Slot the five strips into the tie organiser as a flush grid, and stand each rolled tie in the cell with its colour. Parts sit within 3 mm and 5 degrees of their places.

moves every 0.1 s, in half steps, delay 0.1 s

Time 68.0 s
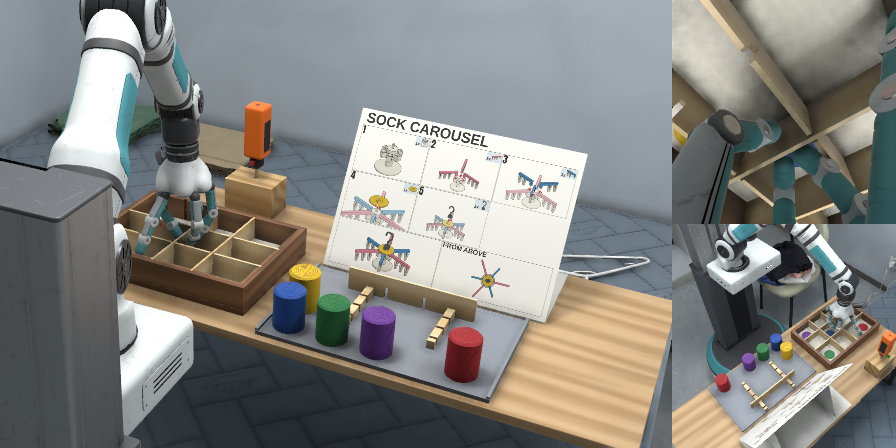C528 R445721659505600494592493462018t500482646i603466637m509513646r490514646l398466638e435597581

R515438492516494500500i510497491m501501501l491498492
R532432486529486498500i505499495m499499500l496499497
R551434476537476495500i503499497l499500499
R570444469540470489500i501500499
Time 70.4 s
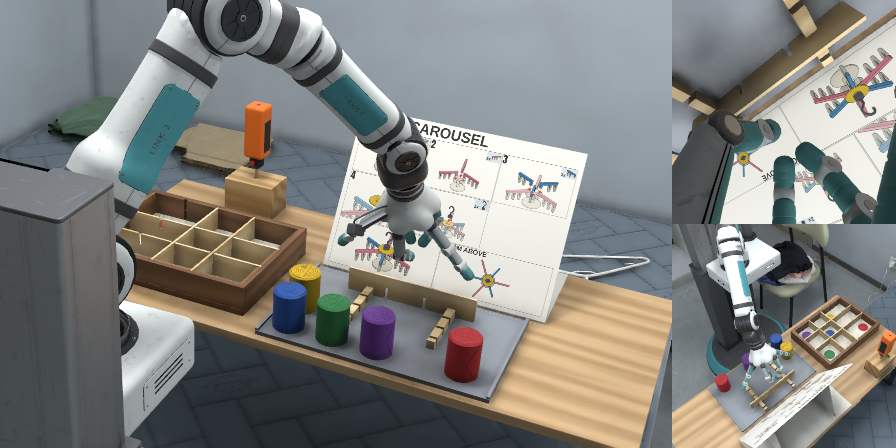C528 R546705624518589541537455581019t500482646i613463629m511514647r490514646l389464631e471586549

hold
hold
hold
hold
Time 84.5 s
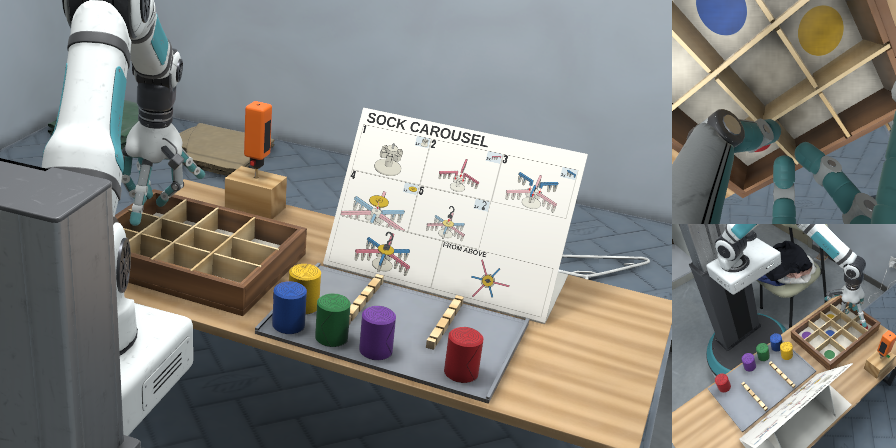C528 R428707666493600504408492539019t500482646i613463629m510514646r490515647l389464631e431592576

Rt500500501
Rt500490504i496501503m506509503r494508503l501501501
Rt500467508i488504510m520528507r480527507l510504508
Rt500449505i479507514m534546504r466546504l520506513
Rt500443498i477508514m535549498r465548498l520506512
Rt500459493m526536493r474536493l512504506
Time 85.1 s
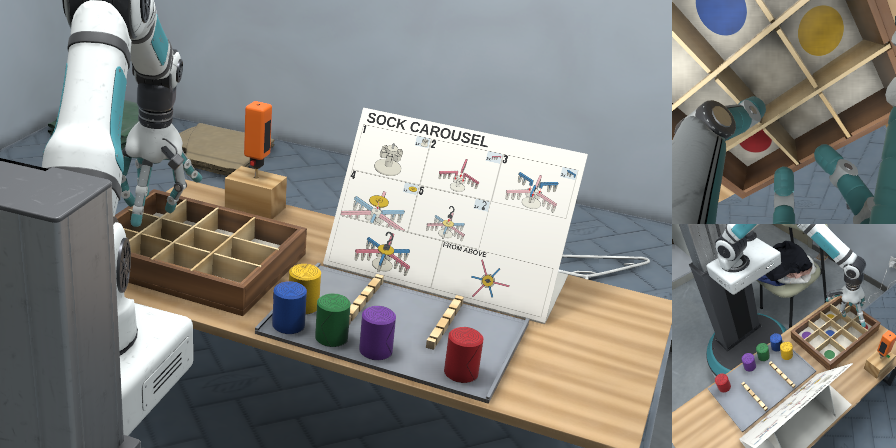C528 R428707666493600503408492539076t500453654i603466637m527537653r473537654l400468640e431592576

Rt500475493l505502501
Ri496501502
Rt500495498l500500498
hold
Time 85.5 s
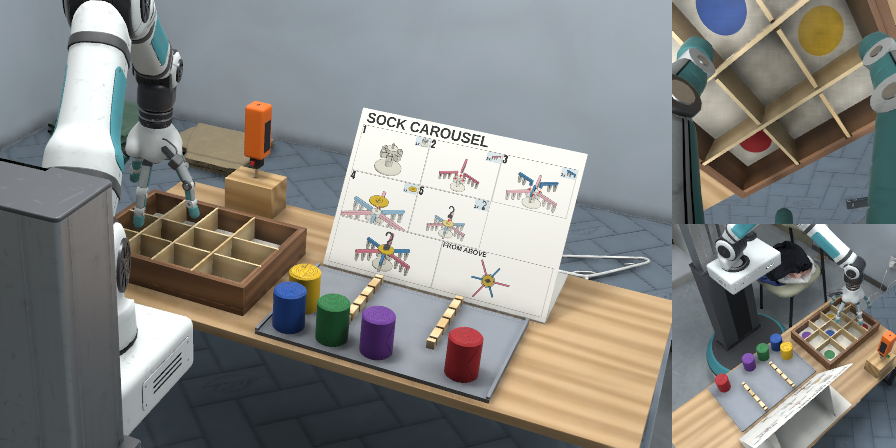C528 R428707666493600503408492539158t500410647i587472646m552572647r448572647l415473648e431592576

R502494496t500508500i497501500m499498500r501498499l502501499
R505490495506500499500t500512500i493502500m496494500r503495500l505502500
R507488493510502497500t500513500i491503500m494492500r505493500l508503500
R511486489512504498500t500510500i490503500m494491500r506492500l510503500
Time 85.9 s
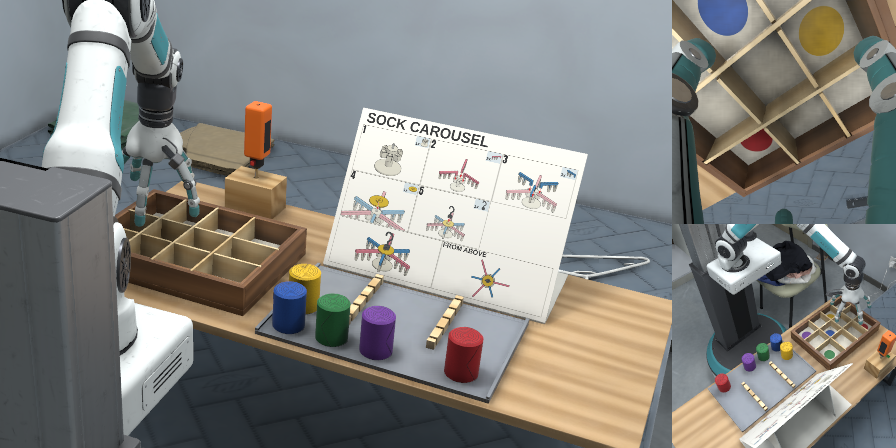C528 R428706666493600505408492539155t500416647i582473647m551570647r449570647l417473647e431591575

R516486486516506498500t500507500i490503500m494492500r506492500l510503500
R523488481521508497500t500505500i490503500m494491500r506491500l510503500
R529488475521510497500t500504500i489504500m493491500r506491500l510503500
R534488472521512497500t500504500i489504500m493491500r507491500l511503500
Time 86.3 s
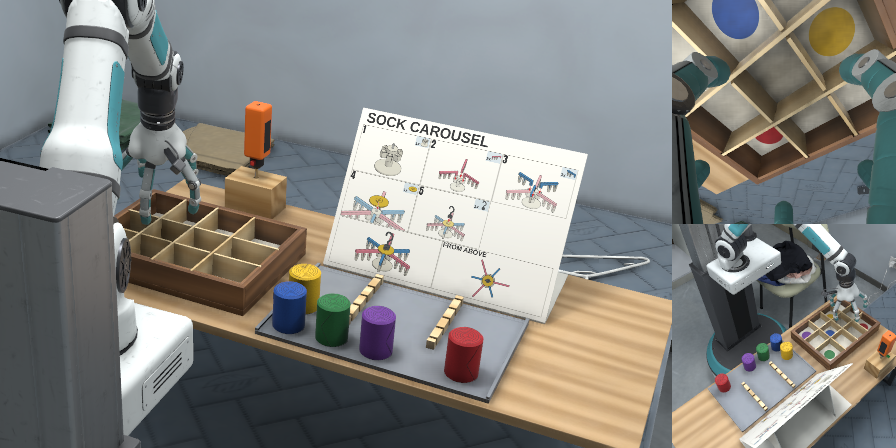C528 R432704664496598518410489542131t500427647i570477647m543559647r456560647l429477647e431585568

R538490471523514497500t500506500i489504500m493491500r507492500l511503500
R542490467523516497500t500507500i489504500m493490500r507491500l511503500
R547490464521518497500t500508500i489504500m493490500r507491500l511504500
R551490462518518498500t500508500i489504500m493490500r507491500l511504500
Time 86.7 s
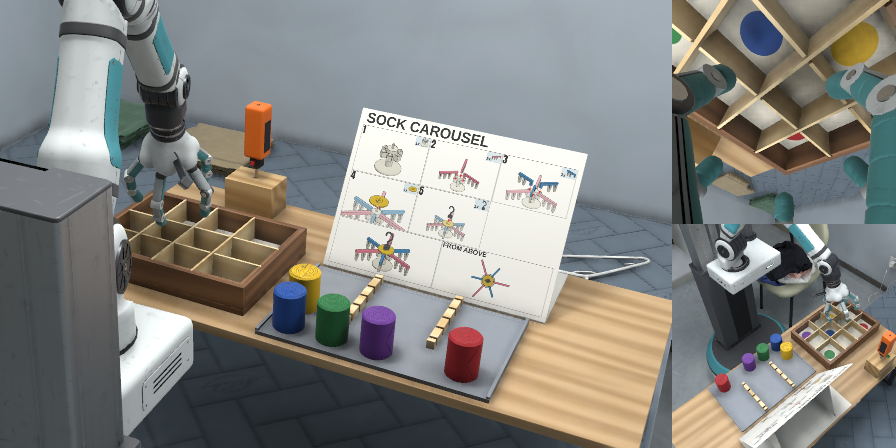C528 R440702658501594534414483549109t500433647i557481647m535549647r464550647l442481647e433579557

R558492459514520500500t500508500i489503500m493491500r507491500l511504500
R562494457512520500500t500508500i489503500m494492500r507491500l511504500
R562494455510520501500t500509500i495501500m497496500r503495500l505502500
R562494453506522501500t500510500i496501500m498497500r503495500l505502500
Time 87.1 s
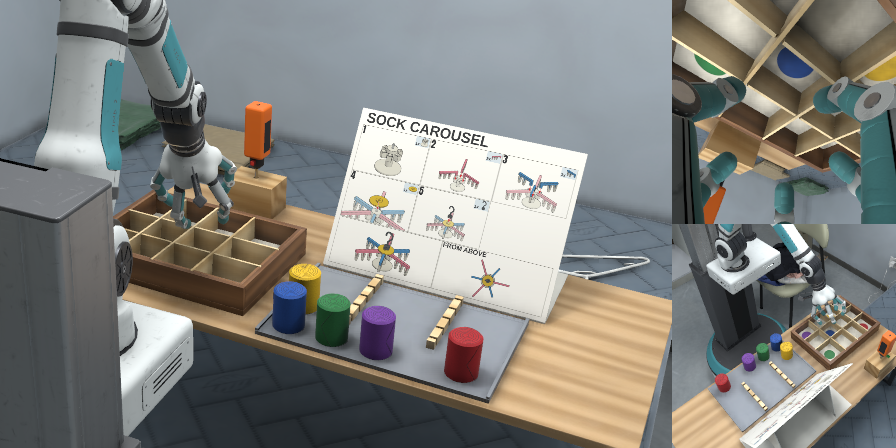C528 R453700650507589545422477558085t500443647i545485647m527538647r472539647l454485647e435575548

R564494454504522502500t500511500i498501500m499498500
R566494454500522502500t500504499i492503498m496494498r505493498l508502498
R566496456498522502500t500501500i499500500m500499500r501499500l501500500
R564496456496522503500t500502500
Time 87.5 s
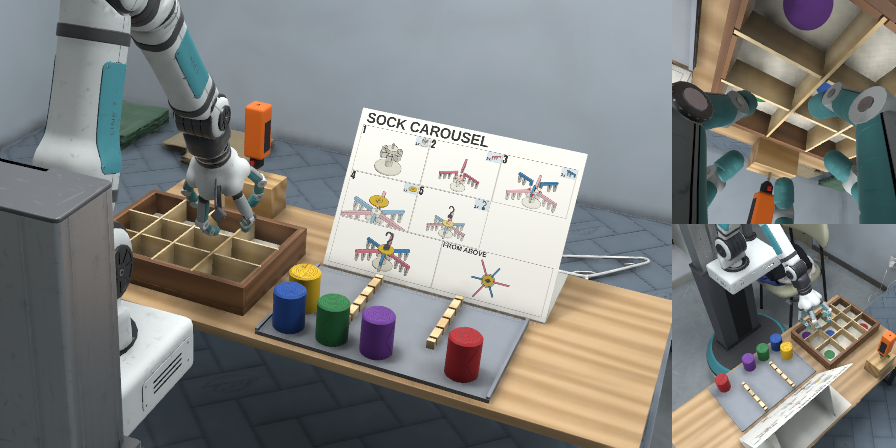C528 R467699640513588546433474570070t500455647i540487647m525534647r475534647l460487647e437573542

R564498456493522505500t500506499i495502499m497496499r503496499l505502499
R566498456492522503500t500501500i501500500m501501500r499501500l499500500
R566498456492522503500t500501500
R564500458493522505500m502503501
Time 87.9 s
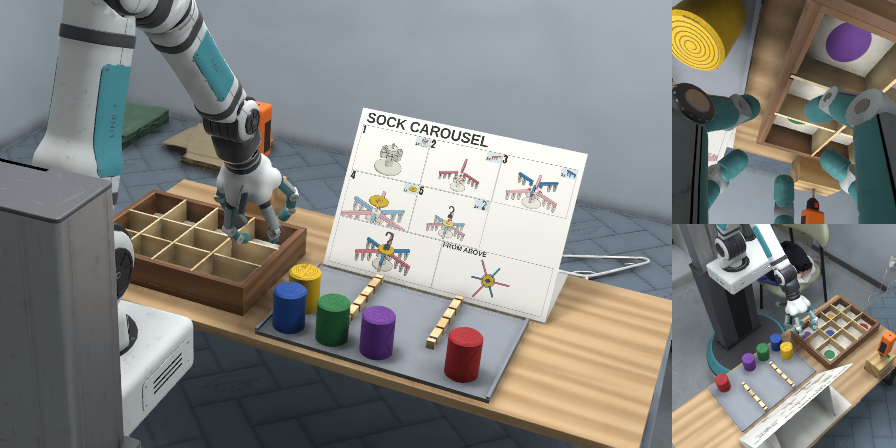C528 R481699631518590539447475581064t500458646i537488646m523531646r477531646l463488646e440572539

R560502459493520505500
R551502464494518503500
R544504469496516503500
R535506474496512503500
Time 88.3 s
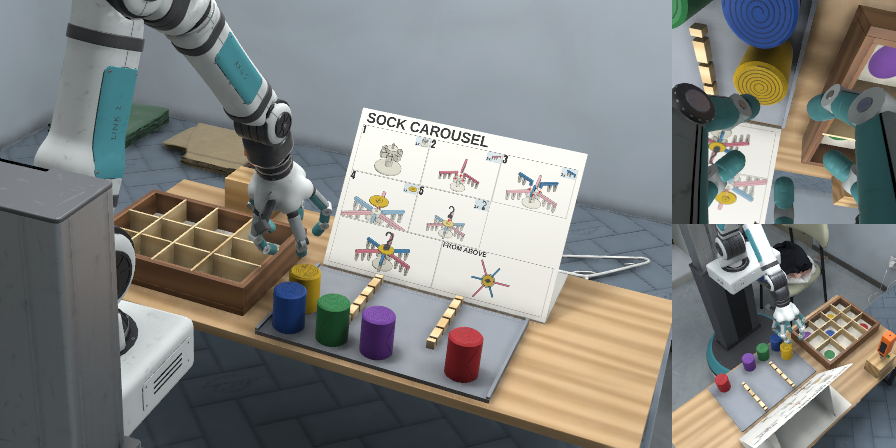C528 R494700622520593532461478589069t500457646i540487646m525534647r475534647l460487646e443573538

R525506481496508503500
R511502491
R504500497500502500500
hold
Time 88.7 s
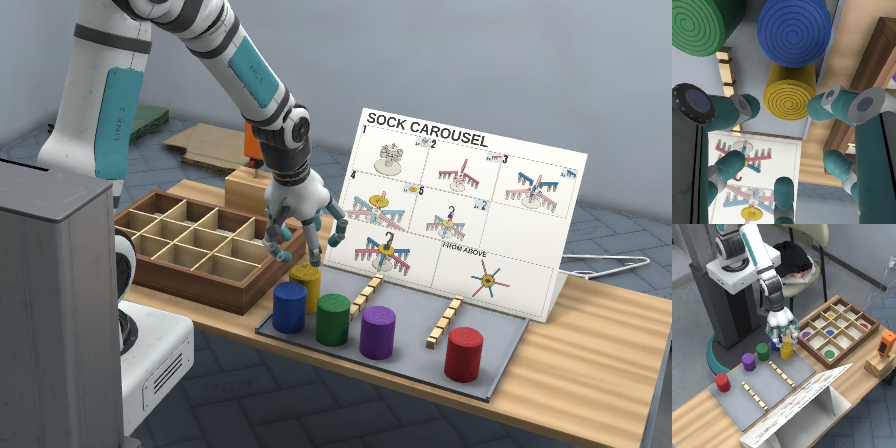C528 R500701618519594528467479592069t500457646i540487646m525534647r475534647l460487646e445573539

hold
hold
hold
R498498500
hold
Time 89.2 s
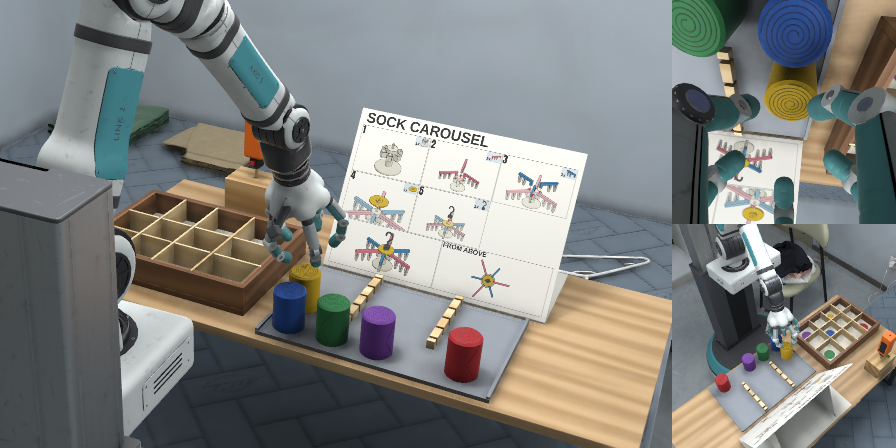C528 R500701618519594528468479592069t500457646i540487646m525534647r475534647l460487646e445573539

hold
R500500498
hold
hold
R500506498498500504500
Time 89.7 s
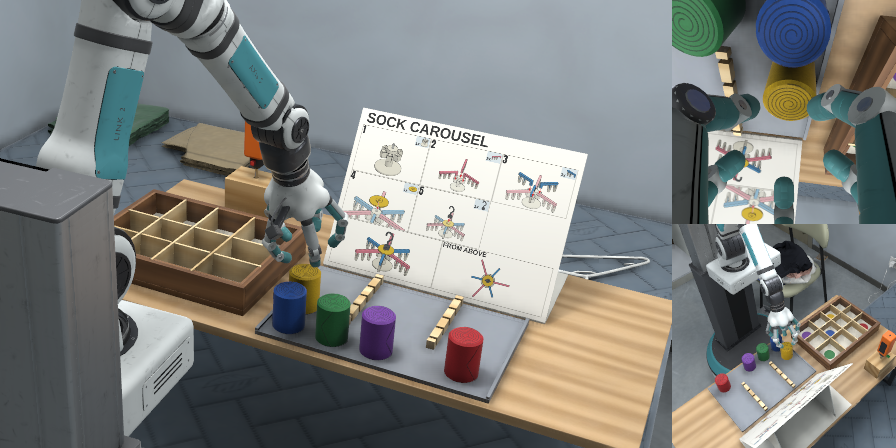C528 R500701619519594528468479592069t500457646i540487646m525534647r475534647l460487646e445573539

R500518498491500507500
R500524498487500508500
R502526500487500510500
R500534498489500509500
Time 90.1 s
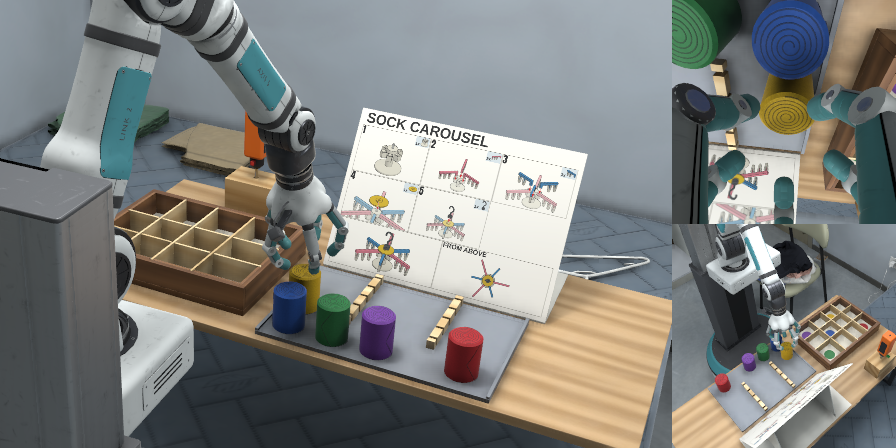C528 R500706618514597521469484594069t500457646i540487646m525534647r475534647l460487646e448575543

R500542498491500505500
R500540498
R500534498
R500518498
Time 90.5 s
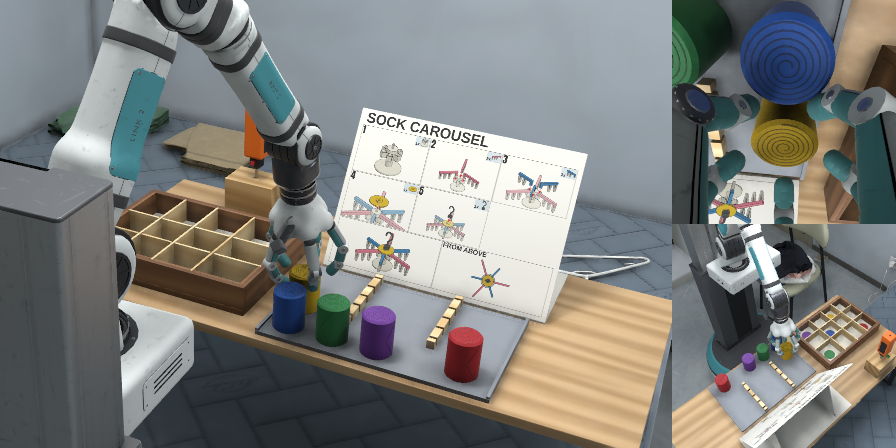C528 R500715618511598516469488594069t500457646i540487646m525534647r475534647l460487646e453579550

hold
R498498498
hold
Ri499500500m499499500r501499500l501500500
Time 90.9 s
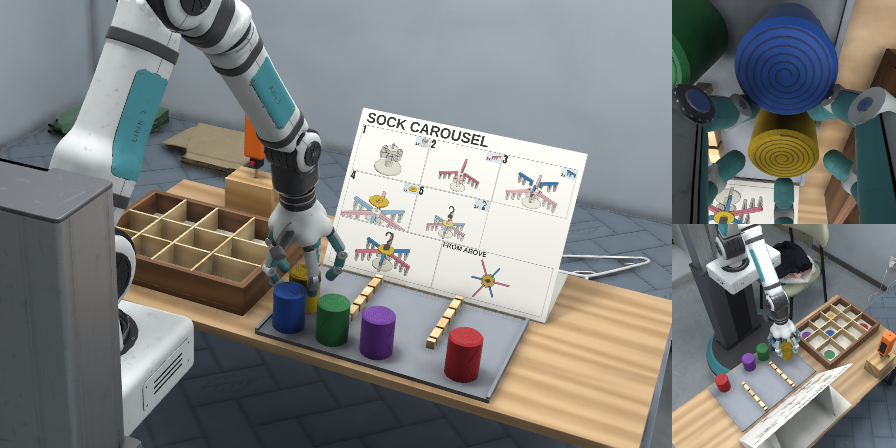C528 R499716618511598516469488594069t500457646i540487646m525534647r475534647l460487646e454580551

R500498498500500502500t500504500i496501500m497496500r503496500l504501500
Rl505501500
R502500498500500500500t500504500i496501500m497496500r503496500
Rt500504500i496501500m497496500r503496500l505501500
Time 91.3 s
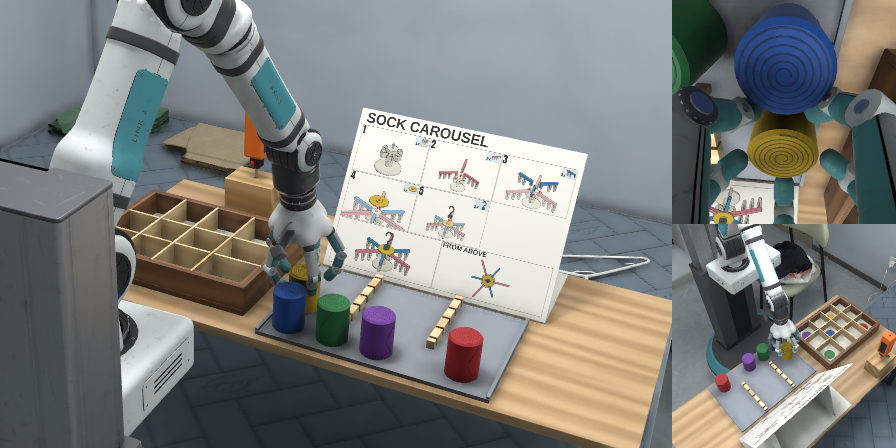C528 R499716618510598516469488594061t500461646i537488646m523531647r478531647l463488646e454580551

R500498498t500504500i496501500m497496500r503496500l504502500
Rt500504500i496502500m497496500r503496500l504502500
Rt500504500i496502500m497496500r503496500l504502500
Rt500504500i500501500m497496500r500499500l505501500
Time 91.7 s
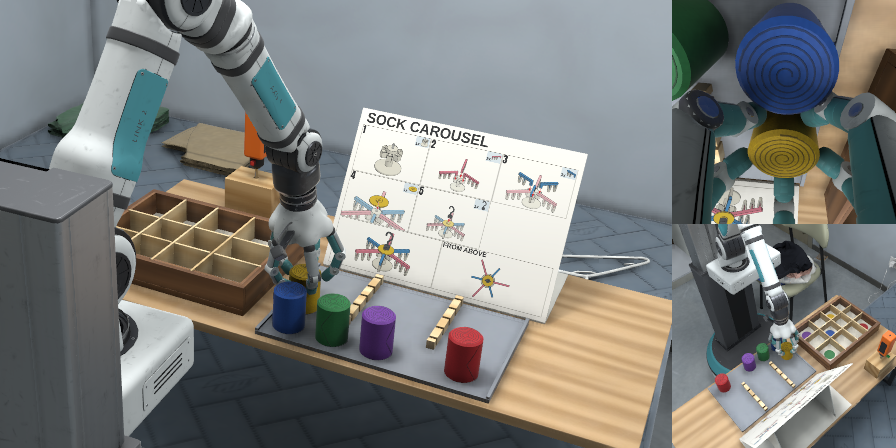C528 R500716618511598516469488594052t500465646i533489647m520527647r480527647l468490647e454580552

Rt500501500i498501499m498498499r502498499l502501499
Rt500504498i493502497m496494497r505494497l506502497
Rt500507497i488504496m493490495r508490495l511504495
Rt500508497i487504496m492489495r508489495l512504495
R500488498i488504496m492490495
R500474498
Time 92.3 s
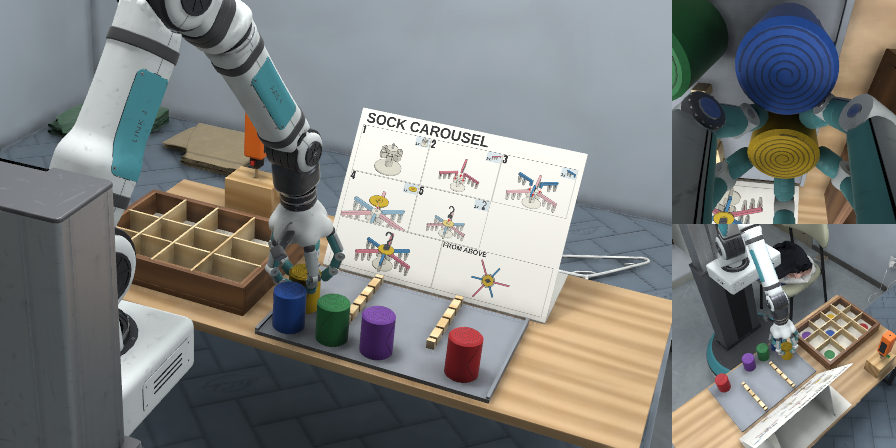C528 R500716618511598516469488594049t500466646i532489646m519526647r481526646l469490646e454580552

R500458498
R500446498t500508497
R500436498
R500432498
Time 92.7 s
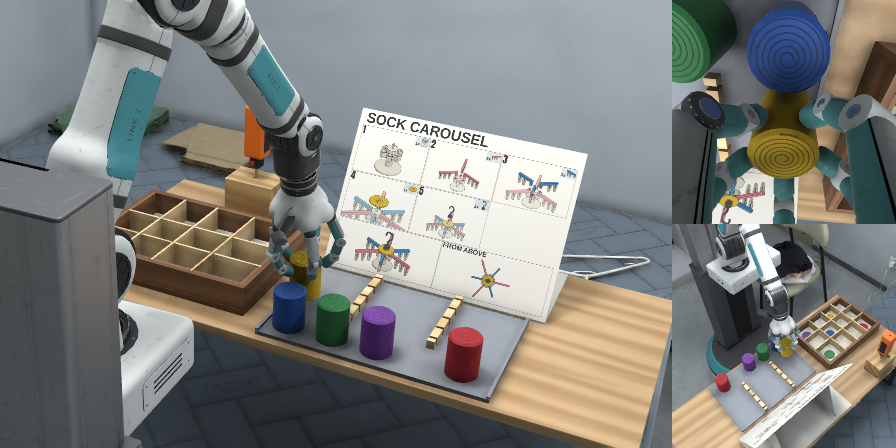C528 R500708618511598516469488594049t500466646i532489646m519525646r481526646l469490646e451577547

R500438498
R500450498
R500470500
hold
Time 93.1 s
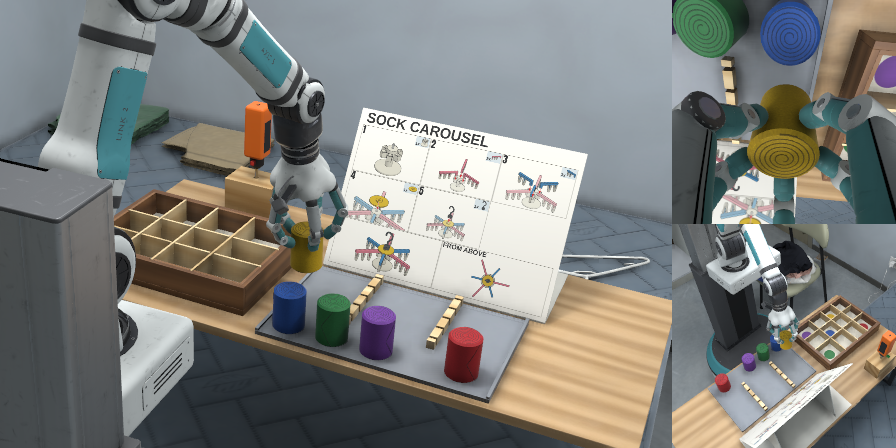C528 R500695618511598516469488594049t500466646i532489646m519525646r481526646l469490646e446574540

R500498498
hold
hold
R494494501504498497500
R483490504511496493500
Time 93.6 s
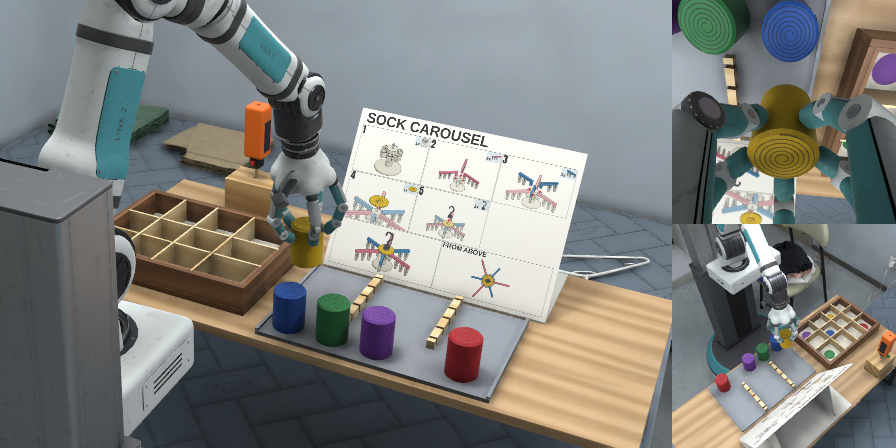C528 R500694618511598516469488594049t500466646i532489646m519525646r481526646l469490646e446574540

R463488507515492490500
R444486515520486488500
R425488523520482488500
R412490529519478490500
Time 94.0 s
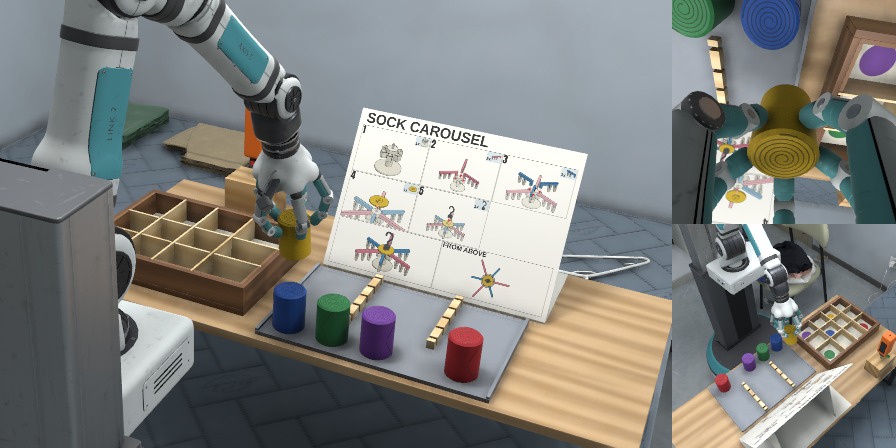C528 R492692621516595527462480590049t500466646i532489646m519525646r481526646l469490646e440571534

R403492532519476492500
R403494534515474496500
R403498534508474499500
R403500536502474500500
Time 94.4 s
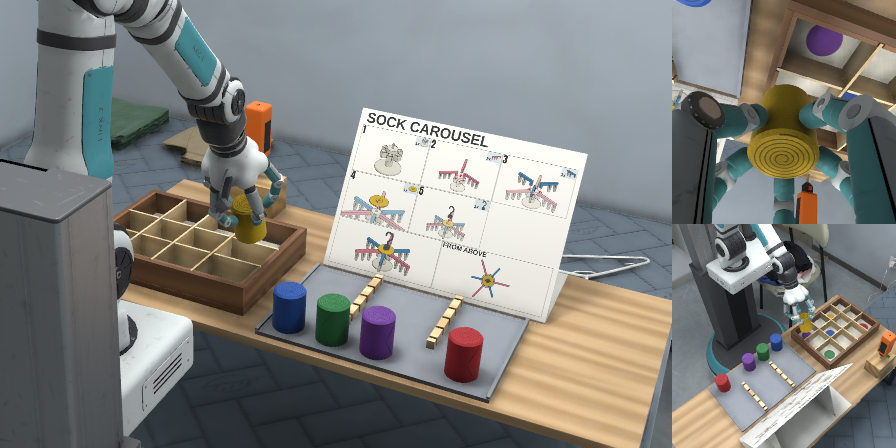C528 R471690629516589542445472579049t500466646i532489646m519525646r481526646l469490646e434570528

R403504536496474503500
R403506536489476505500
R405512536481476504500
R409518535475476503500
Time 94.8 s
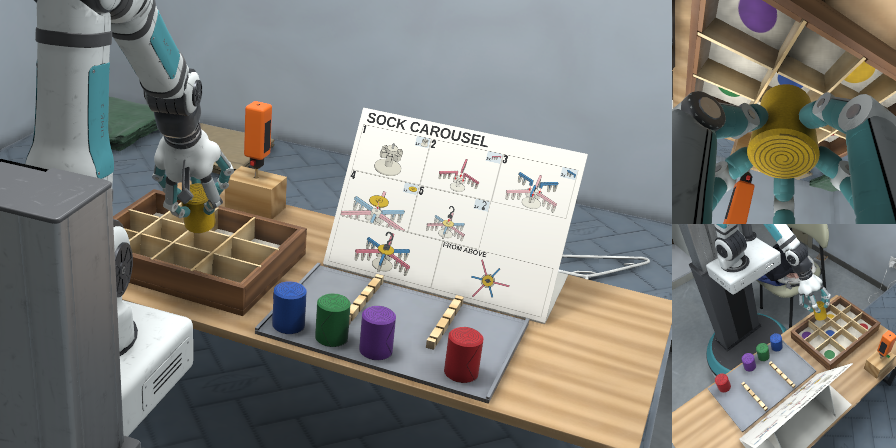C528 R449691637507591542432474568049t500466646i532489646m519525646r481526646l469490646e432570532

R424524531473480503500i488505495r506490496l511503496
R440528525475484503500
R460530515479490503500
R477532507484494502500
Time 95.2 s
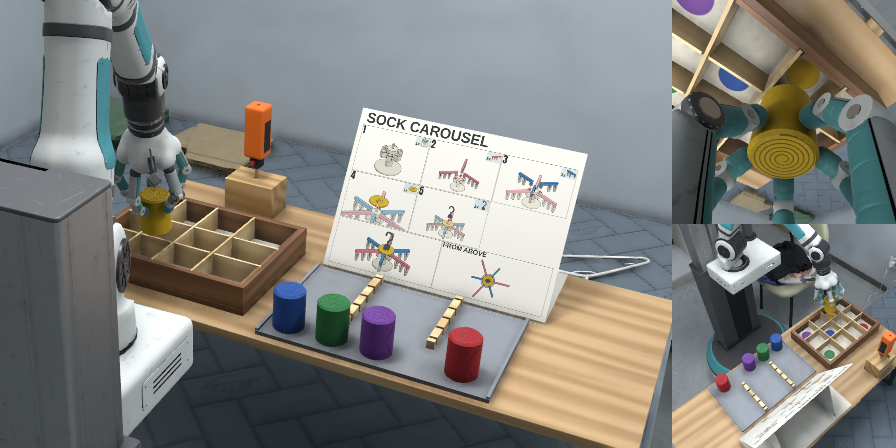C528 R431697643501597524422486561049t500466646i532489646m519526646r481525646l469490646e430574547

R492522503490496501500
R498506500
hold
hold
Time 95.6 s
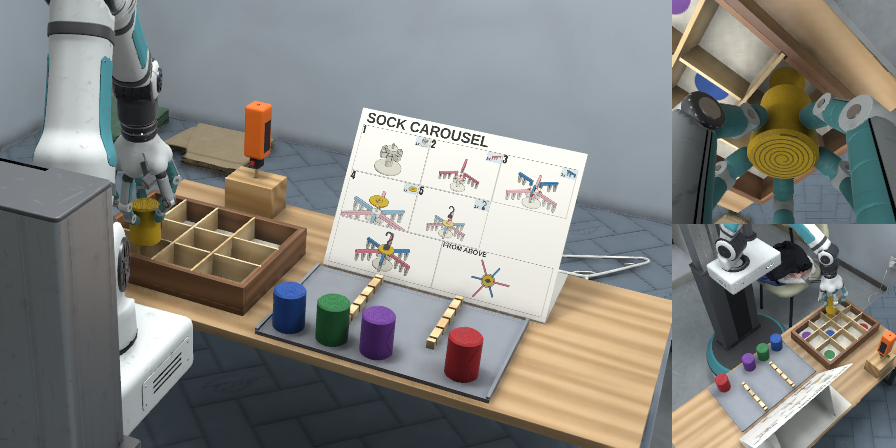C528 R428702644500599515420491560049t500466646i532490646m519526646r481525646l469490646e429577554

hold
hold
R502498498
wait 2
R502510498i488504495m493490495r507491496l511505496
R502526498
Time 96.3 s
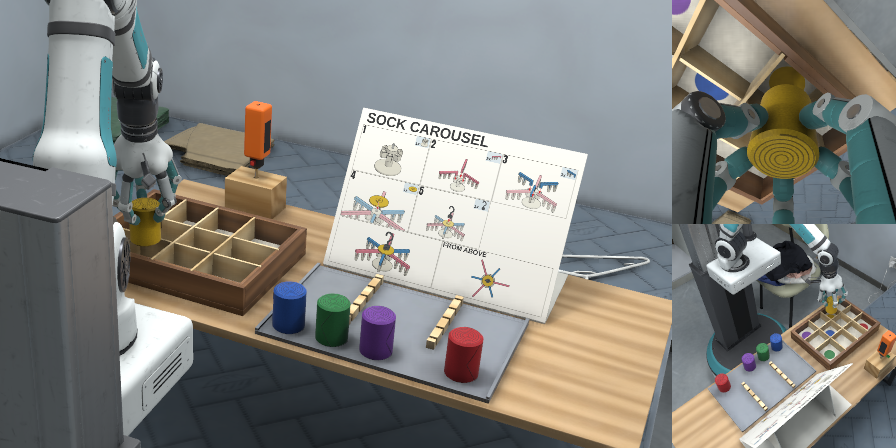C528 R428702644500599516420490560049t500466646i532490646m519526646r481525646l469490646e429577554

R502536498
R500536498
R500534496
R500532496
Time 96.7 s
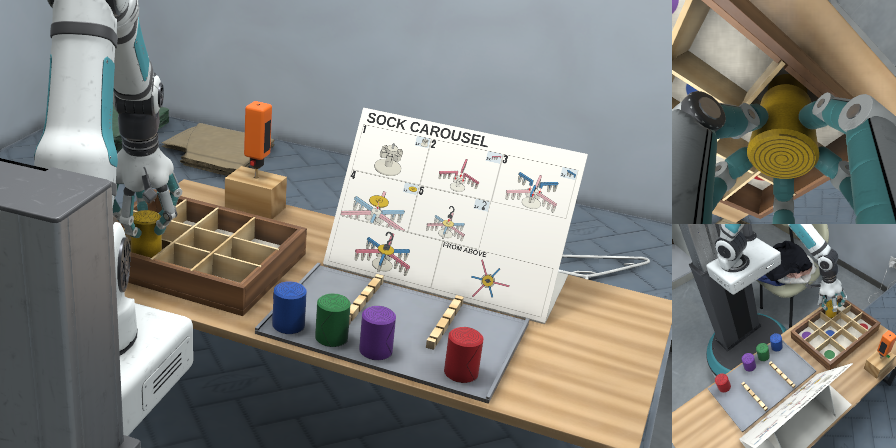C528 R428709645500599516420490560049t500466646i531489646m519525646r481526646l469490646e429579558

R502524498
R500516498
R500506498502500500500
hold
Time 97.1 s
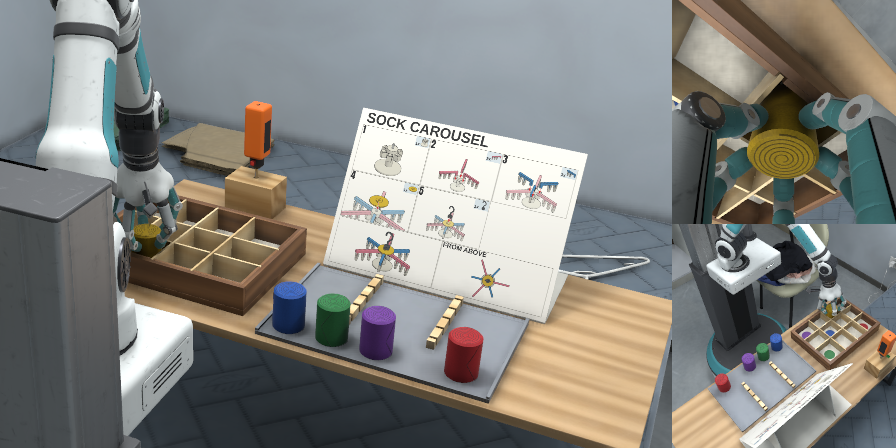C528 R428715645500599516420490560049t500466646i531489646m519525646r481526646l469490646e429581562

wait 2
Rt500504498i494502498m497495498r504496498l506502498
Rt500499500i499500500m500499500r500499500l501500500
Ri501500500m500501500r499500500l499500500
Rm500501500r499500500l499500500
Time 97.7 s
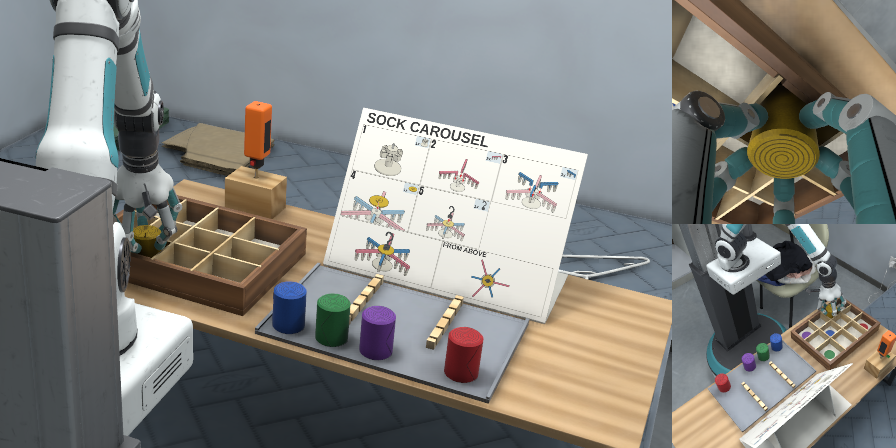C528 R428715644500599516420490559051t500465646i532489646m520526647r481526646l468490646e429581562

Rt500499500i501500500r499501500l499500500
Rm501501500l499500500
Rt500495500i505498500m503504500r497504500l495498500
Rt500493500i507498500m505507500r495507500l493498500
Rt500495500
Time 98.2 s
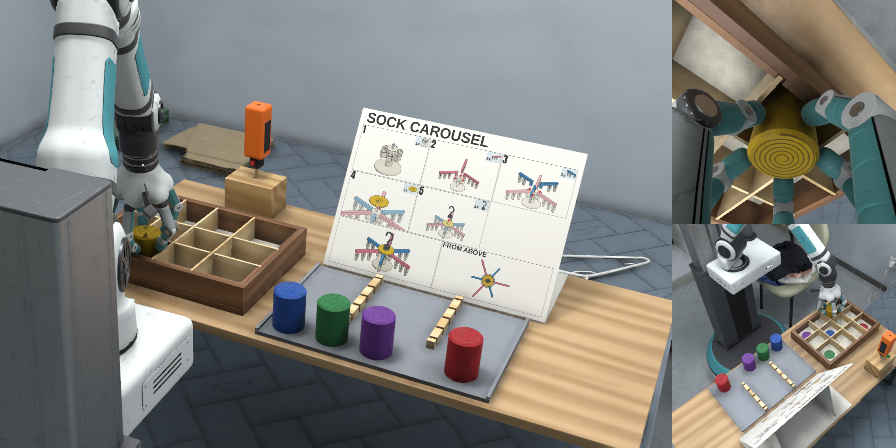C528 R428715644500599516420490559057t500462646i535488647m521529647r479529647l465489646e429581562

Rt500497500
Rr499502500
hold
R502488498
R502468498l499500500
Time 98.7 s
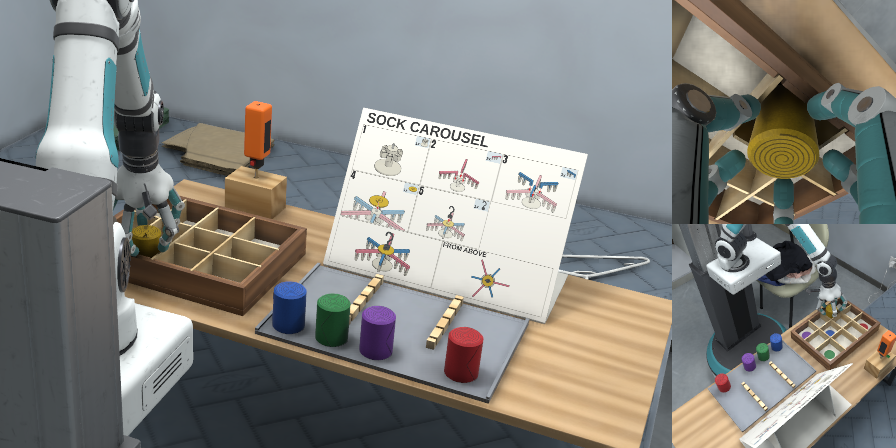C528 R428715644500599516420490559068t500458646i540487647m525534647r475534647l460487647e429581562

R507454491506502499500
R520452482516504498500
R540458471524508499500
R562466455529512498500
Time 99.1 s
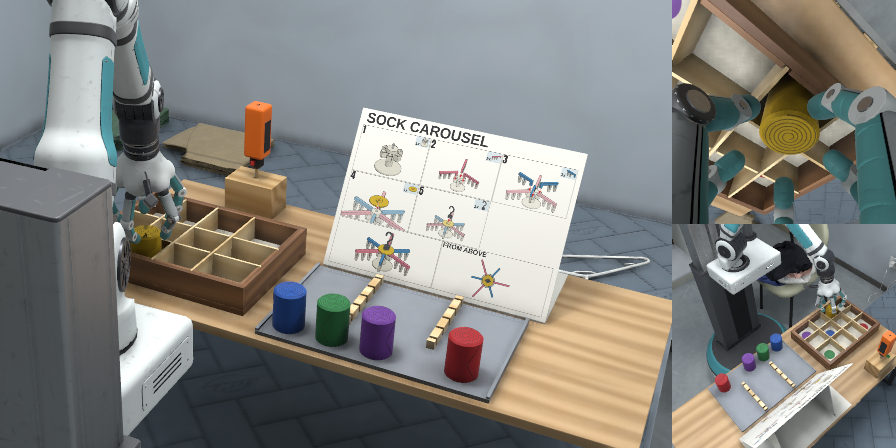C528 R430707643501598522421487560069t500458646i540487647m525534647r475534647l460487647e430577554

R577474445529514496500
R584480440523516495500
R588486439515518496500
R590490441509518495500
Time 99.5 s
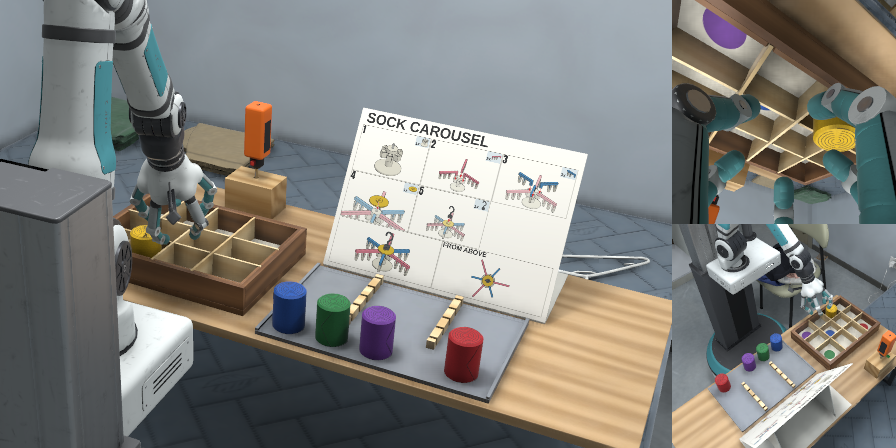C528 R446701633506591541427476564069t500458646i540487647m525534647r475534647l459487647e433571536

R590492441502518496500
R590492441497518496500
R592494441493518495500
R592498441488518497500
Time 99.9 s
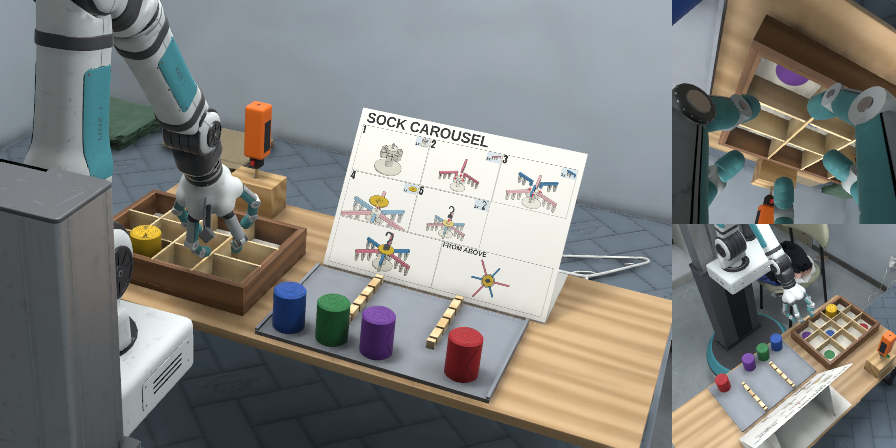C528 R466699620514589543436476573069t500458646i540487647m525534647r475534647l459487647e433570527

R590500443488518499500
R585502448488518500500
R572506455488516502500
R557510463490512503500
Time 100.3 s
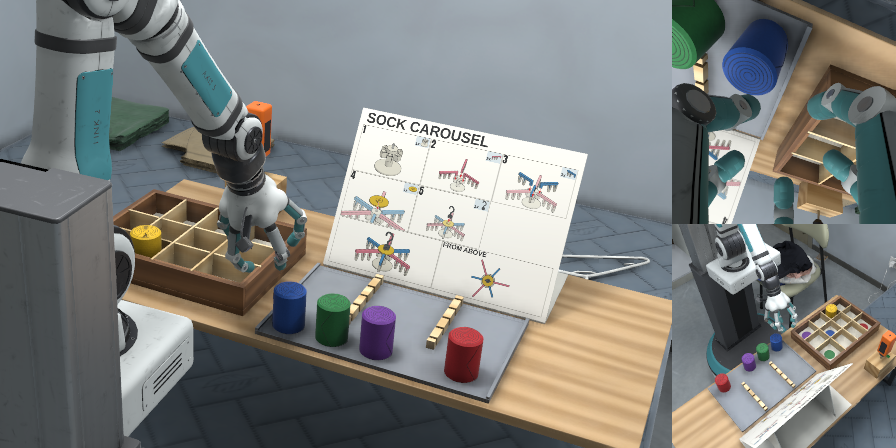C528 R485699608520592533446482582069t500458646i540487647m525534647r475534647l459487647e435570526

R537508476494508501500
R515504490
hold
hold
